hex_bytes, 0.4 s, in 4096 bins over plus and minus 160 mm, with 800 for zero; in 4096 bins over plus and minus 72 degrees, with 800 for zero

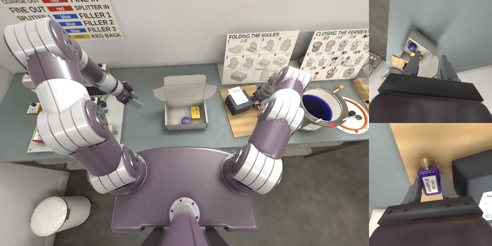R 446 836 517, -3 100 9, -96 0 -27, 47. L -231 656 405, 42 90 8, -48 15 87, 50. Base. Head 0 66. Camera 867, 0 91 40, 100 0 0

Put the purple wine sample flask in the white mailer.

7D58076548008008008F07F97FF80380080080078D800800800800800
